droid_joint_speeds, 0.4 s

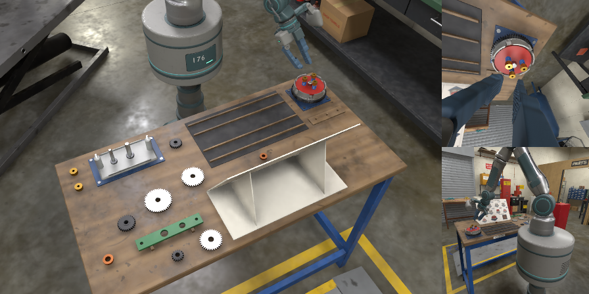R joints -26 26 129 -1 -10 30, 528 246 157, 51 26 -82, -2 96 29, 25. Torso joints 274. Base. Camera 1384 -624 1084, -55 32 -77, 52 86 -1

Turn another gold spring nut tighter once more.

[-0.01, -0.02, 0.17, -0.01, -0.42, -1.04, 0.73, 0.000, 0.000, 0.000, 0.000]
